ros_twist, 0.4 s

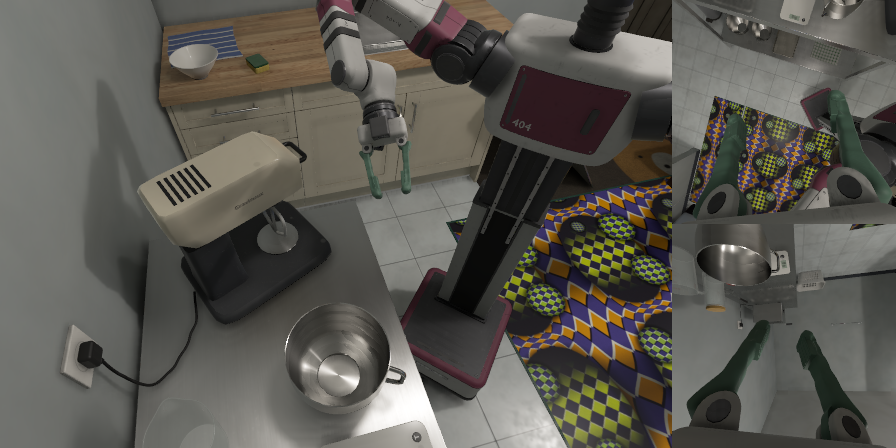R 371 -205 356, 66 54 -52, -47 84 27, 36. L 250 294 588, 42 -14 -90, -23 -97 4, 100. Camera 846 -19 878, -52 -34 -78, -52 85 -2

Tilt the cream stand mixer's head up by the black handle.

right_twist: {linear: {x: 0.003, y: -0.029, z: -0.046}, angular: {x: 0.45, y: -0.13, z: -0.13}}
right_gripper: {position: 0.036}
left_twist: {linear: {x: 0.000, y: 0.001, z: 0.000}, angular: {x: 0.00, y: 0.00, z: 0.00}}
left_gripper: {position: 0.100}
